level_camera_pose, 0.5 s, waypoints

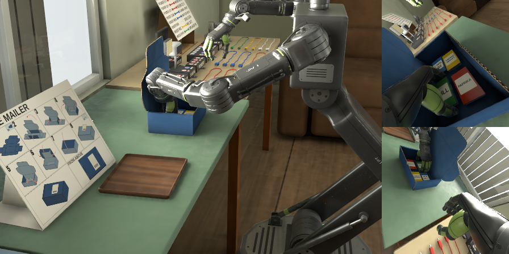R 109 542 2153, 1 100 1, -93 1 -38, 40, tips 15 19 124, 21 74 125, 4 74 125, -12 75 122, -28 77 109. L -81 709 1827, 0 100 0, -21 0 -98, 84, tips 16 3 124, 21 -96 126, 4 -97 125, -13 -97 122, -28 -92 108. Base. Camera 727, 0 37 93, 100 1 0
R527635788501600501407501462040t500500500i500500500m500500500r500500500l500500500 L480677707500600500479500402084t500500500i500500500m500500500r500500500l500500500 B500500500

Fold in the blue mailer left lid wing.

R515618769476597497406476477040m499500500 L481652700508600501495501400085i500499500m500499500r500499500l500495498
